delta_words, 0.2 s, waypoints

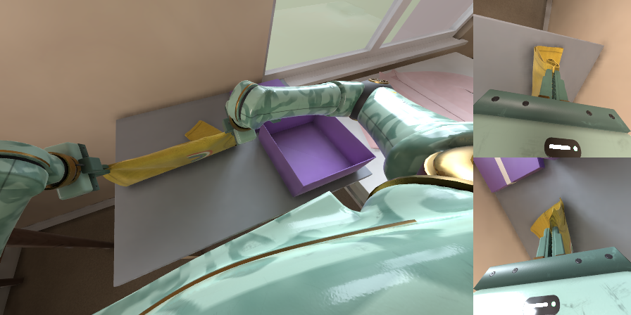R -8 387 345, -18 87 46, 31 50 -81, 4. L -369 387 202, -17 87 46, -32 -49 81, 3. Base. Head -25 58. Camera 533, 0 85 53, 100 0 0

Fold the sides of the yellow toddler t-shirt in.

R right 12 down 31 near 28 tipnear 1 close 2 L right 12 down 31 near 28 tipnear 1 close 2 B500501500 E501500
